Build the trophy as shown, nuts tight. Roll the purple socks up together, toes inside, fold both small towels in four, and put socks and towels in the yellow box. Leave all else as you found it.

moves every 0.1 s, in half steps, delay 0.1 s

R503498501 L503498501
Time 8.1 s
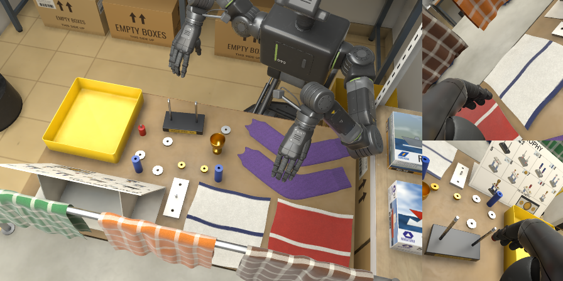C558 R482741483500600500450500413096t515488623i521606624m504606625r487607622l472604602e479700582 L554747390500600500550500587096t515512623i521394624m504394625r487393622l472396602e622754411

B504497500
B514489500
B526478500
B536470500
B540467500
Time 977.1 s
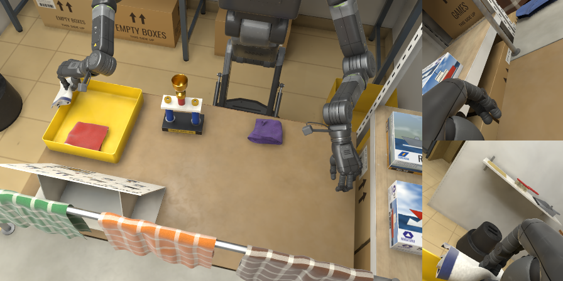C558 R371765475467594509409466526005t514530625i524548625m506551626r490543556l478541551e411706541 L599767381506597477477524594031t515476624i524431626m506430625r490459566l479461560e630744483

R547522491
R535516493500500498500
R526508496
R512502499
hold
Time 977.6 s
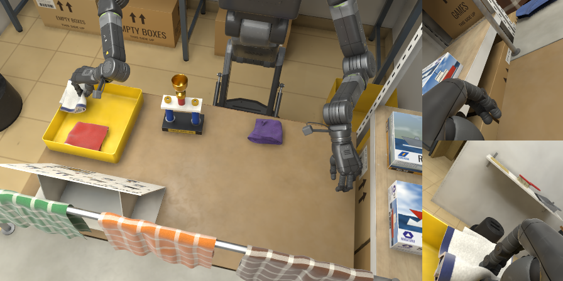C558 R382770473469595508409468526005t514530625i524548625m506551626r490543556l478541551e413711538 L599767381506597477477524594031t515476624i524431626m506430625r490459566l479461560e630744483

hold
hold
hold
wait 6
R512504499
R522510497e504504491
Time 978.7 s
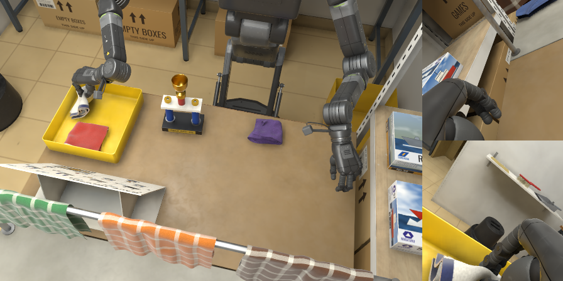C558 R382770473469595508409468526005t514530625i524548625m506551626r490543556l478541551e413711538 L599767381506597477477524594031t515476624i524431626m506430625r490459566l479461560e630744483

R530516495500500498500
R530516495
R530518495500500498500
R528520495499500496500
R524522498
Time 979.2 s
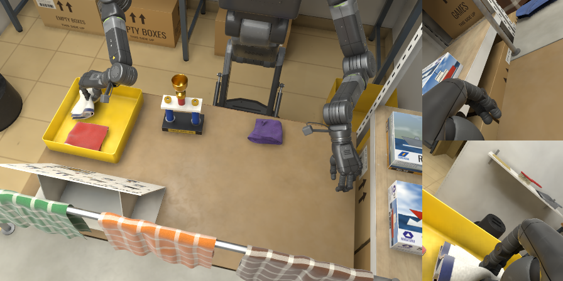C558 R388775472470595508409469526005t514530625i524548625m506551626r490543556l478541551e415713536 L599767381506597477477524594031t515476624i524431626m506430625r490459566l479461560e630743483

R518524500499500494500
R516526498499500494500
R516528496496500493500
R512530499496500493500
R508530500498500492500
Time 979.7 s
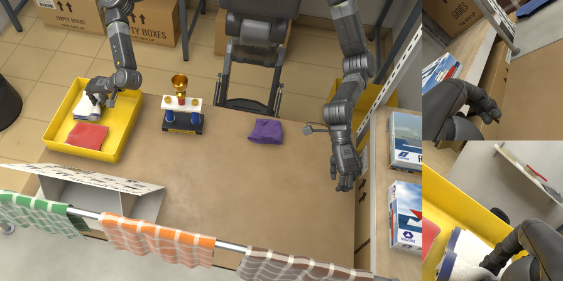C558 R393782470474596507407473527005t514529625i524548625m506551625r490543556l478541551e416717534 L599767381506597477477524594031t515476624i524431626m506430625r490459566l479461560e630743483

R504524501498500492500
R502516501498500492500
R500508502
hold
hold
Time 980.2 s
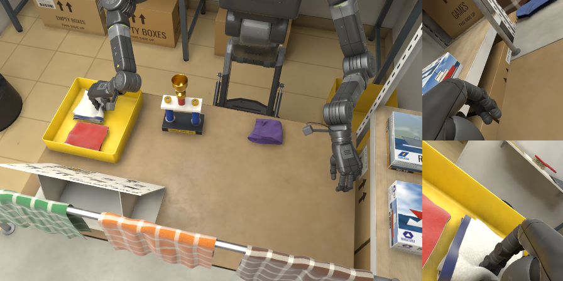C558 R394787470480598505406479527005t514529625i524548625m506550625r490543556l478541551e417718535 L599767381506597477477524594031t515476624i524431626m506430625r490459566l479461560e630743483

R502500501t504533487i496488494m499488493r500500501
R506500499t502516495i500506501m500504498r500499504l500499501
R510500498t501495499i502522501m502519500r500498508l501498505
R512500499t502486500i501525501m503525501r500499506l501498508
R510500500t501482500i499522499m502522500
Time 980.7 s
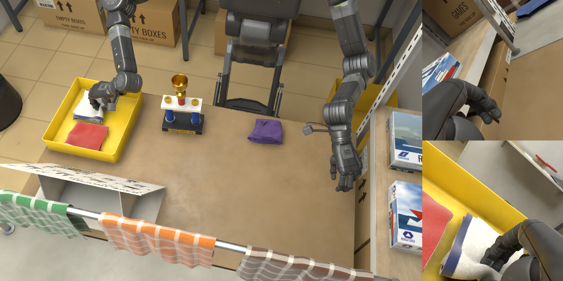C558 R395787470480598505406480527018t515529624i524561626m506563625r490541562l478540554e418719534 L599767381506597477477524594031t515476624i524431626m506430625r490459566l479461560e630743483

R508500500500500498500t500488500i498518497m501515499r500500502
R508500500t500497500i500507499m500505500r500500502
R508498500498500499500i501501500m500499500
R508498500497500497500i501497501r500499501
R508498498m500498500r500499501
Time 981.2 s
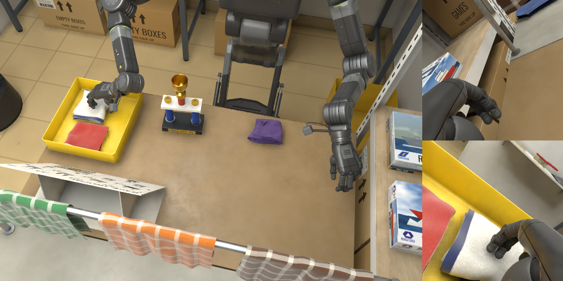C558 R397788469481598505406481527049t515515624i524580625m507579625r490541565l479539559e418719534 L599767381506597477477524594031t515476624i524431626m506430625r490459566l479461560e630743483

R508498498499500494500
R508498498499500494500
R508496500499500494500
R508498500499498496500
R508498500499500496500e496492499
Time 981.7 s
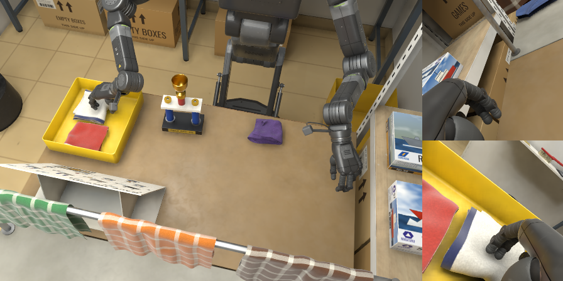C558 R399788469486599503405485527048t515515624i524578625m507579625r490540566l479539559e418719534 L599767381506597477477524594031t515476624i524431626m506430625r490459566l479461560e630743483

R506498501499500494500m500499500
R506496501i500499500
R508496500499500494500m499498500
R508498500499500494500
hold
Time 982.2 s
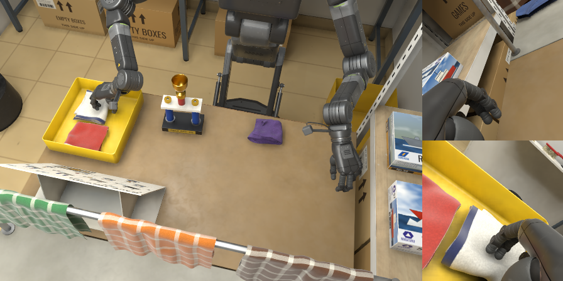C558 R400788468490599502404490527048t515515624i524578625m506578625r490540566l479539559e417718534 L599767381506597477477524594031t515476624i524431626m506430625r490459566l479461560e630744483

hold
R502496500500500498500i499498500m500498500
hold
hold
R502498501m501499500
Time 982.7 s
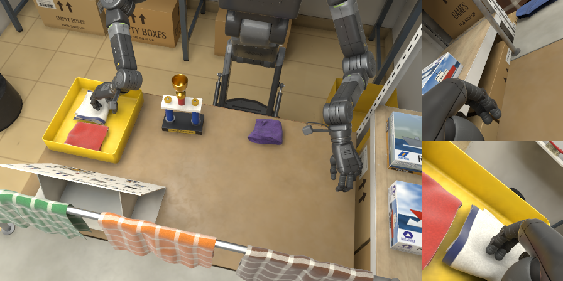C558 R400787468492600502404492527047t515515624i523577625m506577625r490540566l479539559e417718535 L599767381506597477477524594031t515476624i524431626m506430625r490459566l479461560e630744483

R502500501498500499500i500499500
R500502502497500495500
R499502502i501499500
R495502503499500496500
R489502505
R482500509i500500501
